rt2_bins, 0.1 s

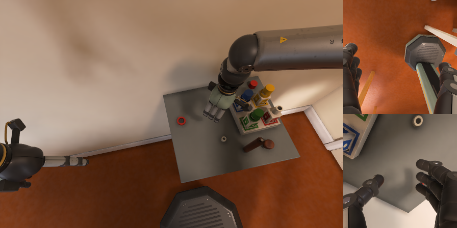R 536 -138 125, 0 1 -100, -65 76 1, 53, tips 0 -36 145, 23 34 146, 0 35 147, -23 34 146. L 412 380 277, 0 0 -100, 0 -100 0, 126, tips 0 76 145, 23 -74 147, 0 -74 147, -23 -74 147. Base. Camera 295 65 707, 41 -4 -91, -22 -97 -6

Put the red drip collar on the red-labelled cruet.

0 132 146 120 128 128 128 147 128 128 128 128 128 128 128 128 128 128 128 128 128 128 128 128 128 128 0 128 128 128 128 128 128 128 128 128 128 128 128 128 128 128
